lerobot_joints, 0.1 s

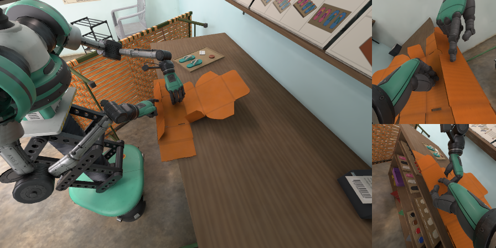R joints -2 20 -18 132 32 -66 -17, 395 -53 816, 16 17 -97, 67 70 23, 0, tips 39 83 86, 28 135 105, 6 40 64, -10 38 58, -22 38 54. L joints 52 31 -50 88 79 -64 -46, 522 31 817, 5 -11 -99, -16 98 -12, 0, tips 14 -54 119, 22 -53 125, 5 -42 118, -13 -55 121, -27 -57 109. Torso joints 232. Base. Camera 476 -617 1369, 10 66 -75, 98 -20 -4
{"right_j1.pos": -2.1, "right_j2.pos": 19.7, "right_j3.pos": -17.6, "right_j4.pos": 131.7, "right_j5.pos": 31.6, "right_j6.pos": -66.4, "right_j7.pos": -17.2, "right_grip.pos": 0, "right_thumb_x.pos": 38.8, "right_thumb_y.pos": 83.1, "right_thumb_z.pos": 85.7, "right_index_x.pos": 28.3, "right_index_y.pos": 135.3, "right_index_z.pos": 105.0, "right_middle_x.pos": 5.6, "right_middle_y.pos": 40.2, "right_middle_z.pos": 64.2, "right_ring_x.pos": -9.5, "right_ring_y.pos": 38.2, "right_ring_z.pos": 58.3, "right_little_x.pos": -22.1, "right_little_y.pos": 37.9, "right_little_z.pos": 54.3, "left_j1.pos": 51.9, "left_j2.pos": 30.8, "left_j3.pos": -50.5, "left_j4.pos": 87.7, "left_j5.pos": 79.4, "left_j6.pos": -63.9, "left_j7.pos": -45.7, "left_grip.pos": 0, "left_thumb_x.pos": 13.6, "left_thumb_y.pos": -54.4, "left_thumb_z.pos": 119.1, "left_index_x.pos": 21.6, "left_index_y.pos": -53.3, "left_index_z.pos": 124.9, "left_middle_x.pos": 4.8, "left_middle_y.pos": -42.0, "left_middle_z.pos": 118.5, "left_ring_x.pos": -12.7, "left_ring_y.pos": -55.2, "left_ring_z.pos": 121.3, "left_little_x.pos": -27.4, "left_little_y.pos": -56.7, "left_little_z.pos": 109.0, "t1.pos": 232.0, "forward.pos": 0.0, "left.pos": 0.0, "turn_left.pos": 0.0}

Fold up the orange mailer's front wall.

{"right_j1.pos": -16.5, "right_j2.pos": 22.1, "right_j3.pos": -15.9, "right_j4.pos": 132.6, "right_j5.pos": 37.2, "right_j6.pos": -41.1, "right_j7.pos": -26.4, "right_grip.pos": 0, "right_thumb_x.pos": 38.5, "right_thumb_y.pos": 83.1, "right_thumb_z.pos": 85.5, "right_index_x.pos": 16.3, "right_index_y.pos": 144.3, "right_index_z.pos": 95.0, "right_middle_x.pos": 5.6, "right_middle_y.pos": 40.2, "right_middle_z.pos": 64.3, "right_ring_x.pos": -9.6, "right_ring_y.pos": 38.2, "right_ring_z.pos": 58.3, "right_little_x.pos": -22.1, "right_little_y.pos": 38.0, "right_little_z.pos": 54.3, "left_j1.pos": 51.8, "left_j2.pos": 30.6, "left_j3.pos": -50.6, "left_j4.pos": 87.2, "left_j5.pos": 79.2, "left_j6.pos": -63.8, "left_j7.pos": -45.9, "left_grip.pos": 0, "left_thumb_x.pos": 15.0, "left_thumb_y.pos": -39.6, "left_thumb_z.pos": 124.3, "left_index_x.pos": 21.0, "left_index_y.pos": -55.2, "left_index_z.pos": 125.7, "left_middle_x.pos": 4.1, "left_middle_y.pos": -54.2, "left_middle_z.pos": 125.2, "left_ring_x.pos": -12.7, "left_ring_y.pos": -54.4, "left_ring_z.pos": 121.4, "left_little_x.pos": -27.4, "left_little_y.pos": -56.7, "left_little_z.pos": 109.0, "t1.pos": 232.1, "forward.pos": 0.0, "left.pos": 0.1, "turn_left.pos": 0.0}
